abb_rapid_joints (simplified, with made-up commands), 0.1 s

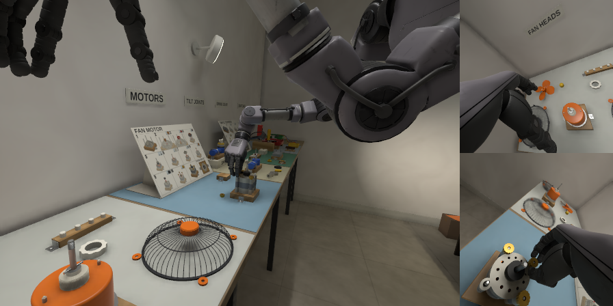R joints -6 50 92 83 -68 -68, 387 -456 105, 0 -1 -100, 48 88 -1, 17, tips 14 32 123, 22 64 125, 5 62 125, -12 41 57, -27 39 52. L joints 40 -20 98 -20 -101 -3, 603 157 394, 0 0 -100, -100 0 0, 96, tips 15 12 123, 26 -105 124, 5 -106 125, -16 -106 122, -40 -102 103. Torso joints 605. Base. Camera 468 399 360, -5 -98 -20, -100 4 5
T_ROB_R: MoveAbsJ [-6.4,49.7,91.9,83.2,-68.0,-68.2], v10, fine, tool0;
T_ROB_R: g_MoveTo 16.5;
T_ROB_R: Set_thumb [13.5,31.6,123.4];
T_ROB_R: Set_index [22.0,64.2,124.7];
T_ROB_R: Set_middle [5.0,62.1,124.5];
T_ROB_R: Set_ring [-11.6,41.3,56.8];
T_ROB_R: Set_little [-27.5,39.0,51.7];
T_ROB_L: MoveAbsJ [40.3,-20.1,98.1,-20.5,-100.9,-2.9], v10, fine, tool0;
T_ROB_L: g_MoveTo 96.0;
T_ROB_L: Set_thumb [15.0,12.0,123.1];
T_ROB_L: Set_index [25.9,-105.4,124.4];
T_ROB_L: Set_middle [5.0,-106.2,125.3];
T_ROB_L: Set_ring [-16.1,-106.4,121.7];
T_ROB_L: Set_little [-39.7,-102.0,103.2];
Set_torso [604.8];
Set_base [0.0,0.0,0.0];

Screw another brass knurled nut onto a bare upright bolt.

T_ROB_R: MoveAbsJ [7.2,42.6,80.7,79.1,-93.6,-94.6], v600, fine, tool0;
T_ROB_R: g_MoveTo 18.3;
T_ROB_R: Set_thumb [14.6,32.1,124.4];
T_ROB_R: Set_index [22.0,66.2,125.7];
T_ROB_R: Set_middle [5.0,62.5,125.0];
T_ROB_R: Set_ring [-11.6,40.4,64.8];
T_ROB_R: Set_little [-27.5,38.0,58.7];
T_ROB_L: MoveAbsJ [40.4,-20.0,98.0,-20.3,-101.0,-2.8], v10, fine, tool0;
